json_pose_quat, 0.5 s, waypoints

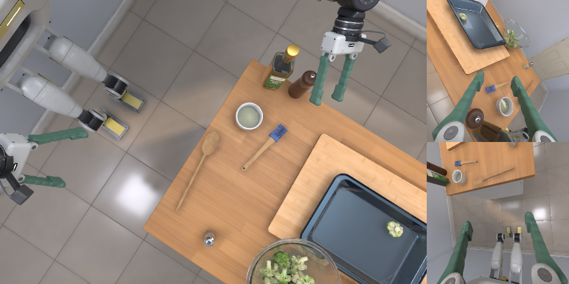R 411 -141 314, 32 27 -91, 5 -96 -27, 124. L 863 342 246, 37 -72 -59, -63 -66 41, 66. Camera 706 25 1019, -4 7 -100, 84 54 0
{"right": {"position": [0.411, -0.141, 0.314], "rotation": [0.140, -0.976, 0.000, -0.164], "gripper": 0.124}, "left": {"position": [0.863, 0.342, 0.246], "rotation": [0.328, 0.857, -0.247, 0.312], "gripper": 0.066}}

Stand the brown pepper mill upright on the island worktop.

{"right": {"position": [0.411, -0.140, 0.315], "rotation": [0.139, -0.977, -0.001, -0.164]}, "left": {"position": [0.784, 0.461, 0.181], "rotation": [0.265, 0.772, -0.438, 0.377]}}
